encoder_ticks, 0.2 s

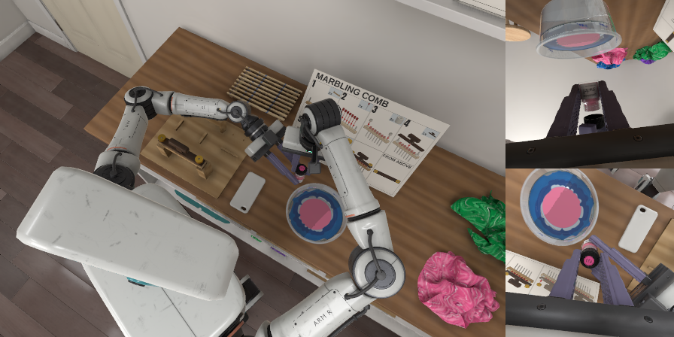R joints 109 8 -85 75 -73 102 -145, 461 1 232, 0 0 -100, -56 83 0, 30. L joints 64 51 -69 107 -54 40 -55, 460 0 176, 9 -94 -33, 100 9 0, 30. Torso joints 298. Base. Camera 145 -154 993, 26 29 -92, 75 -66 0
3289,2142,1076,2907,1216,3204,403,30,2780,2627,1266,3271,1436,2501,1419,30,298,0,0,2048

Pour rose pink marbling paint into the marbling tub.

3278,2147,1071,2920,1208,3193,409,23,2780,2627,1266,3271,1437,2501,1419,0,298,0,0,2048
